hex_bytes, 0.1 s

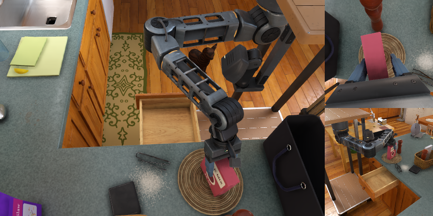R 207 705 212, 12 93 -35, -94 0 -33, 65. Camera 1765, 3 85 52, 100 -3 0

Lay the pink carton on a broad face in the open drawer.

7FC7FE7FD8087FD803AEE
